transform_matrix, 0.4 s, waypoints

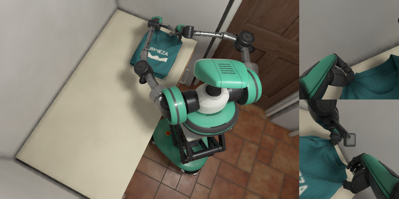R 578 -27 948, 4 0 -100, 99 -13 4, 34, tips 15 22 124, 21 71 125, 4 72 125, -13 72 121, -28 74 110. L 733 62 886, 10 -5 -99, -86 50 -12, 0, tips 16 -38 125, 21 -51 126, 8 -52 126, -12 -47 122, -27 -49 109. Base. Camera -258 438 2187, 34 -11 -93, -28 -96 2
right matrix: 0.129 0.991 0.037 0.578 0.992 -0.129 0.001 -0.027 0.005 0.037 -0.999 0.948; gripper: 0.034; thumb: 0.015 0.022 0.124; index: 0.021 0.071 0.125; middle: 0.004 0.072 0.125; ring: -0.013 0.072 0.121; little: -0.028 0.074 0.110
left matrix: -0.498 -0.861 0.104 0.733 -0.867 0.496 -0.052 0.062 -0.007 -0.116 -0.993 0.886; gripper: 0.000; thumb: 0.016 -0.038 0.125; index: 0.021 -0.051 0.126; middle: 0.008 -0.052 0.126; ring: -0.012 -0.047 0.122; little: -0.027 -0.049 0.109
base: 0.000 0.000 0.000

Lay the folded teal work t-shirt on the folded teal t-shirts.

right matrix: 0.135 0.990 0.034 0.578 0.991 -0.135 0.002 -0.027 0.006 0.033 -0.999 0.948; index: 0.021 0.072 0.125; middle: 0.004 0.071 0.125; ring: -0.013 0.072 0.122
left matrix: -0.497 -0.863 0.096 0.736 -0.868 0.495 -0.046 0.061 -0.008 -0.106 -0.994 0.881; thumb: 0.020 -0.078 0.103; index: 0.019 -0.028 0.114; middle: 0.005 -0.039 0.120; little: -0.027 -0.050 0.109
